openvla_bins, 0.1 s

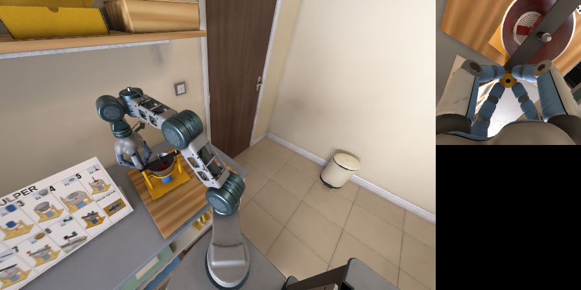R -345 78 640, 0 75 66, 52 57 -64, 23, tips 0 -21 157, 21 0 157, 0 22 157, -22 0 157. Base. Camera 702, 0 -75 -66

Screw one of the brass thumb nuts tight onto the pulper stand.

127 129 129 128 128 128 13 128 128 128 128 128 128 128 128 128 128 128 128 128 128 128
